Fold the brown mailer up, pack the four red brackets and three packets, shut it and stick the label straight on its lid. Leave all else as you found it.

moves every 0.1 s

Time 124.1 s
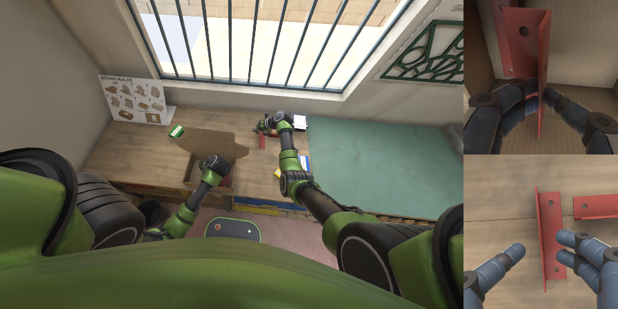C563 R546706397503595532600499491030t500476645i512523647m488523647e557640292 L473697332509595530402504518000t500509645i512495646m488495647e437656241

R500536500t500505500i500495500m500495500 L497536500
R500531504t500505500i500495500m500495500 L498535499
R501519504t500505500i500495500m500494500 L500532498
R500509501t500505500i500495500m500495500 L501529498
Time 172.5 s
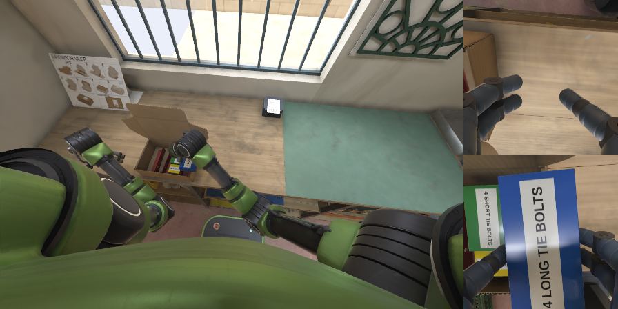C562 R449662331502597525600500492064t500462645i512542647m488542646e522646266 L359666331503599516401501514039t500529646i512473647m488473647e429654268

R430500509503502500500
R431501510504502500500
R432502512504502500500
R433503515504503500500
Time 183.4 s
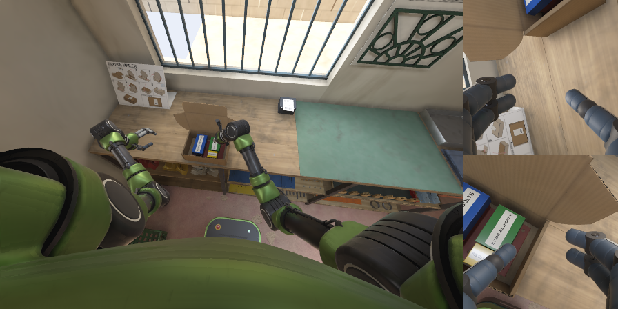C563 R492676372500578562588471537052t500465646i512534646m488534646e540650269 L387682371545564562467576445052t500535646i512466647m488466647e422649280

R570507525511483493500 L523505528499478478500
R564508527510482493500 L523503527498478478500
R544505521508487495500 L523501526497478478500
R523502511 L522499525496479478500
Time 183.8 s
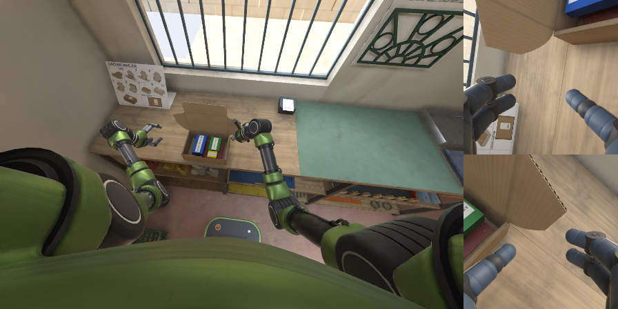C563 R510678381493571570578460549052t500465646i512534646m488534646e547651268 L394683381543555572503579438052t500535646i512466647m488466647e421648282

L521498523495480477500
L521496522494480477500
R500499498500500500500 L520496521493481476500
L520495521492481477500
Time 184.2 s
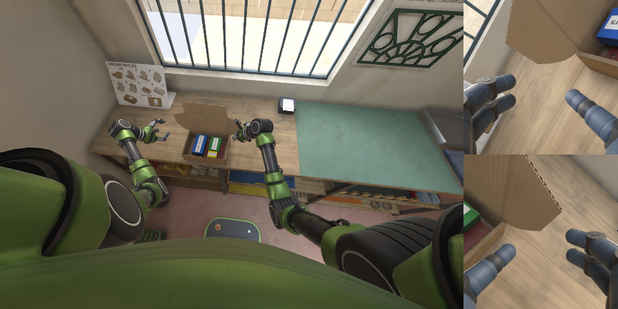C563 R511678381493571570577459549052t500465646i512534646m488534646e548651268 L401682388540550577534570437052t500535646i512466647m488466647e422647285

L519496520491481477500
L517497518492482478500
L512498511494488484500
hold
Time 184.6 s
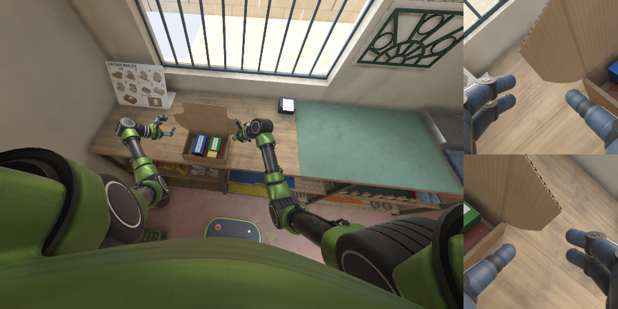C563 R511678381492571570577460549052t500465646i512534646m488534646e548651268 L406681395536548580564550442052t500535646i512466647m488466647e422646287

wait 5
R502499499 L501498499
hold
hold
L501498499
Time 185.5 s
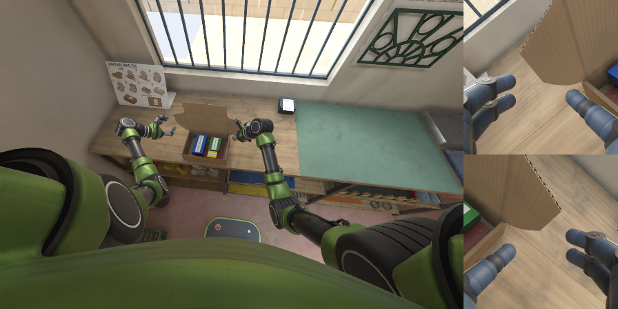C563 R511678381492571570577460549052t500465646i512534646m488534646e548651268 L407681395536548580565550442052t500535646i512466647m488466647e422646288

hold
hold
R500507507 L505504508
R499514516 L509509516500499500500
R498518522500499500500 L512512522
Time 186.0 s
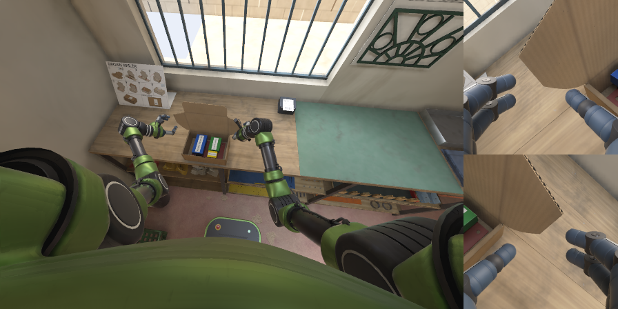C562 R511680384492571570577460549052t500465646i512534646m488534646e547651271 L408682398536547580565550442052t500535646i512466647m488466647e422645290

R497519523 L513513522
R495515519 L514510518
R493511513 L514507511
R494506506 L510502505
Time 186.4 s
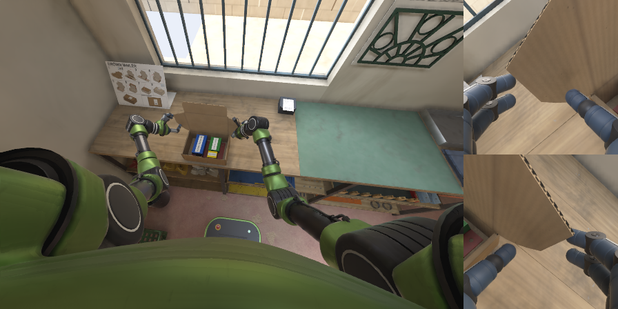C563 R509686391492571570577460550052t500465646i512534646m488534646e546648276 L413687405535548580565549442052t500535646i512466647m488466647e422643293

L505500501
hold
R501499499
hold
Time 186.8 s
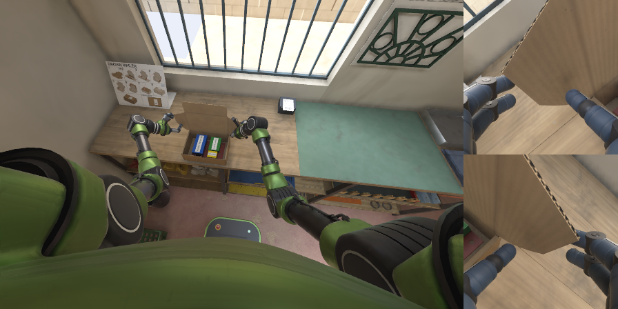C563 R508687392492571570577460550052t500465646i512534646m488534646e546648277 L413687405535548581565550442052t500535646i512466647m488466647e422643294

hold
R500499499t500505500i500496501m500495501 L502499499t500495500i500505500m500505500
R499499499 L503498499
R498499499t500505500i500495500m500495500 L504498499t500495500i500505500m500505500
